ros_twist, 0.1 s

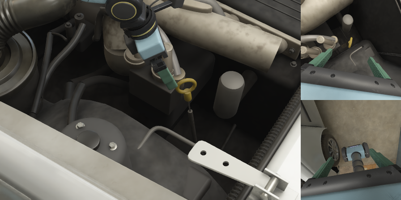R 422 6 1098, 0 0 -100, 0 -100 0, 110. L 299 773 903, 32 23 -92, 73 -68 8, 110. Camera 652 181 1736, -32 49 -82, 82 57 2

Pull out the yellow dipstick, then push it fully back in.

right_twist: {linear: {x: 0.000, y: 0.000, z: 0.000}, angular: {x: 0.00, y: 0.00, z: 0.00}}
right_gripper: {position: 0.110}
left_twist: {linear: {x: 0.010, y: 0.014, z: -0.060}, angular: {x: 0.17, y: -0.17, z: 0.00}}
left_gripper: {position: 0.110}
